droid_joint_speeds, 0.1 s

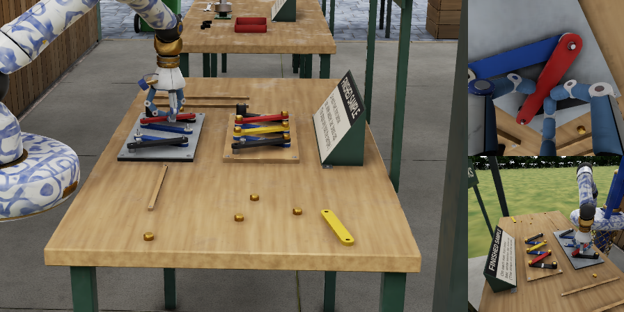R joints -51 51 28 80 -23 55 -44, 254 518 883, -4 2 -100, -61 79 4, 17, tips 0 -23 130, 9 10 129, -7 10 130. Torso joints 538. Base. Camera 1043 -1329 1491, -29 90 -34, 95 31 0

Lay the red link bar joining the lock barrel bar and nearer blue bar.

[0.00, 0.00, 0.00, 0.00, 0.00, 0.00, 0.00, 0.99, 0.000, -0.036, 0.024, -0.010, 0.050, 0.004, 0.008, 0.049, 0.013, 0.000, 0.000, 0.000, 0.00]
